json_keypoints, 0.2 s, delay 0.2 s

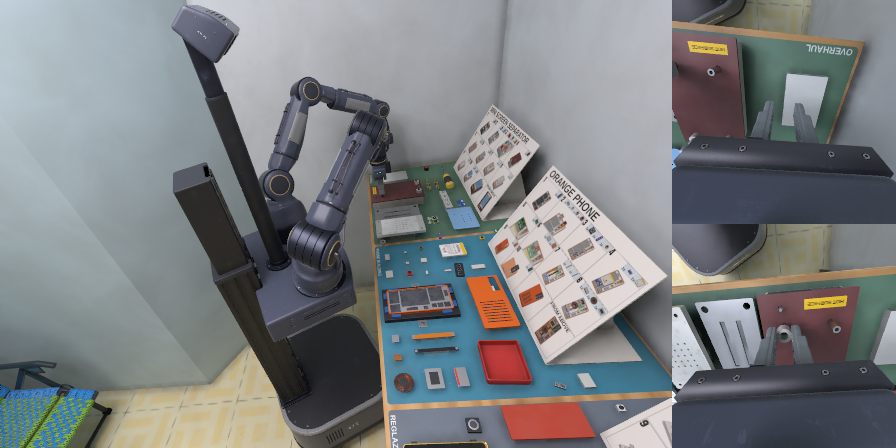R 452 174 81, 0 0 -100, 43 90 0, 18. L 554 321 121, 0 0 -100, 43 90 0, 25. Base. Camera -53 -865 766, 22 79 -57, 90 -39 -19
{"right": {"points": [452.1, 174.5, 201.2, 444.0, 157.0, 81.2, 460.4, 191.7, 81.2]}, "left": {"points": [554.5, 321.2, 241.3, 563.8, 341.3, 121.2, 544.4, 300.2, 121.4]}, "base": [0.0, 0.0, 0.000]}

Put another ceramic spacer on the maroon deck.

{"right": {"points": [452.5, 173.7, 191.7, 448.5, 164.7, 71.7, 457.1, 182.8, 71.7]}, "left": {"points": [554.4, 321.2, 241.3, 563.8, 341.5, 121.3, 544.4, 300.3, 121.4]}, "base": [-0.1, -0.2, 0.000]}
